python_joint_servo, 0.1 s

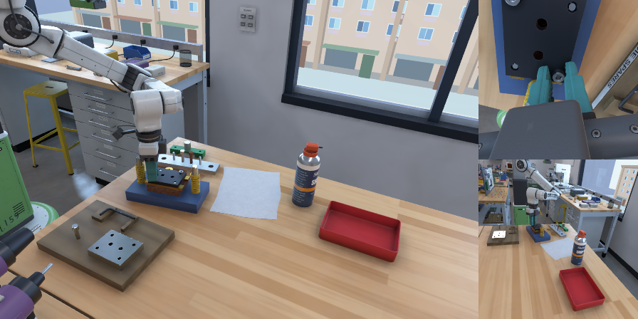R joints -62 57 89 106 -58 -100 -71, 734 13 89, 0 0 -100, 50 -87 0, 18. Torso joints 593. Base. Camera 1285 -685 667, -31 80 -51, 92 39 4
arm.servo_j([-1.078, 0.988, 1.550, 1.855, -1.015, -1.741, -1.241])
arm.gripper.move(0.018)
torso.move(0.593)
base.move(0.000, 0.000, 0.000)

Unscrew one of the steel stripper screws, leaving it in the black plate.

arm.servo_j([-1.065, 1.075, 1.623, 1.844, -1.084, -1.655, -0.758])
torso.move(0.594)
